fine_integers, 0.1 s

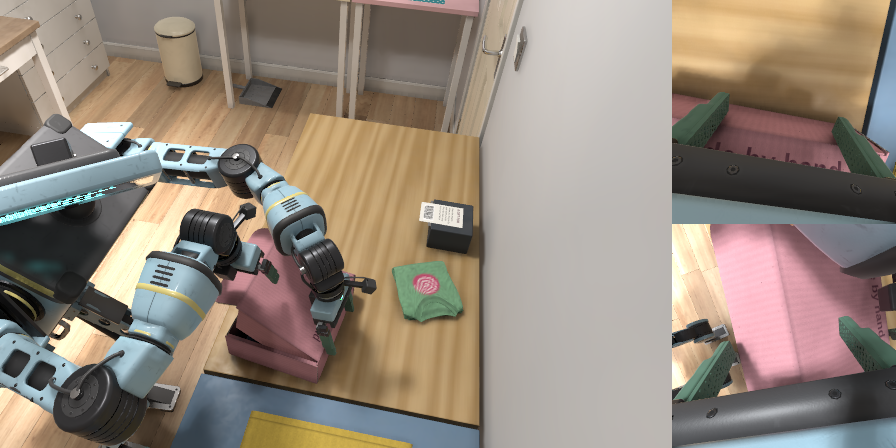R 487 14 977, 15 36 -92, 99 -13 11, 110. L 689 7 847, 23 -5 -97, -15 -99 1, 110. Base. Camera 769 -618 1813, -11 69 -71, 98 20 4
48715,1394,97744,-21716,-19515,-5366,10967,68912,693,84715,30812,-2304,3697,10962,0,0,0

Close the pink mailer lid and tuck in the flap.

49289,1319,97867,-21649,-19409,-5316,10967,68906,682,84681,30814,-2309,3696,10962,8,-1,0
